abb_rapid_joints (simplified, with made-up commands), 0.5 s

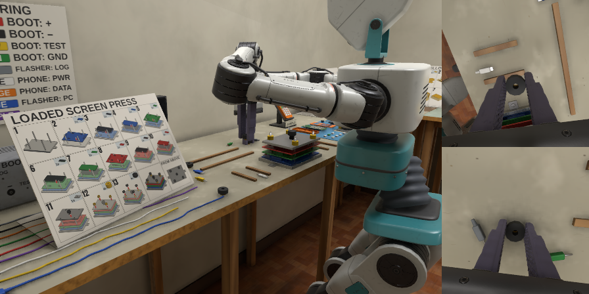R joints 90 18 -88 69 90 -92 -117, 557 -101 14, 0 0 -100, 22 97 0, 28. L joints 106 46 -85 113 -74 101 142, 396 185 123, 0 1 -100, 96 -29 0, 29. Torso joints 283. Base. Camera -136 1072 390, 56 -78 -28, -82 -58 -1
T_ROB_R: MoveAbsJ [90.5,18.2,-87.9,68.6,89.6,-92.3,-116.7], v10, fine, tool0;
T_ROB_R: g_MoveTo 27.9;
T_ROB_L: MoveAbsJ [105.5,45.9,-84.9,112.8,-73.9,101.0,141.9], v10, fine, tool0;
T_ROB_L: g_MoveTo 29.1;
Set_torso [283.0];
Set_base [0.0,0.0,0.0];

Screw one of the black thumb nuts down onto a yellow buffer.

T_ROB_R: g_MoveTo 22.9;
T_ROB_L: MoveAbsJ [107.2,22.1,-84.9,102.6,-71.7,97.4,163.8], v300, fine, tool0;
T_ROB_L: g_MoveTo 23.1;
